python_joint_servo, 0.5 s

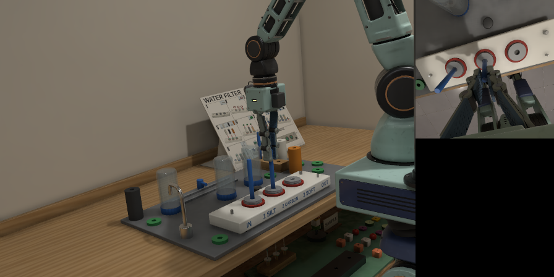R joints -29 10 -25 130 6 41 0, 375 32 1021, 0 0 -100, -1 -100 0, 11. Torso joints 418. Base. Camera -394 953 1353, 72 -66 -22, -69 -72 -11
arm.servo_j([-0.505, 0.173, -0.441, 2.269, 0.111, 0.715, -0.002])
arm.gripper.move(0.011)
torso.move(0.418)
base.move(0.000, 0.000, 0.000)

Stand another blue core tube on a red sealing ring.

arm.servo_j([-0.503, 0.181, -0.439, 2.274, 0.117, 0.704, -0.008])
arm.gripper.move(0.008)
